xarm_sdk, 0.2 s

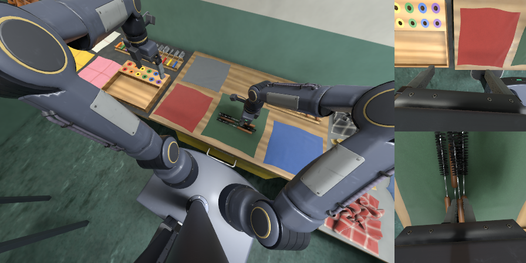R 423 -9 851, 0 0 -100, 99 12 0, 13. L 325 428 1054, 0 0 -100, 0 -100 0, 110. Base. Head 30 66. Camera 24 31 1464, 35 20 -92, 50 -87 0
right.set_servo_cartesian([422.8, -8.6, 850.8, -179.9, 0.1, 97.0])
right.set_gripper_position(101)
left.set_servo_cartesian([325.4, 427.9, 1054.0, 179.9, 0.1, 0.0])
left.set_gripper_position(850)
base.move(0.0, 0.0, 0.0)
head.move(29.7, 66.1)

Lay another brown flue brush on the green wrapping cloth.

right.set_servo_cartesian([422.8, -8.3, 850.2, -179.9, 0.1, 96.9])
right.set_gripper_position(217)
left.set_servo_cartesian([325.4, 427.6, 1054.1, 180.0, 0.1, 0.0])
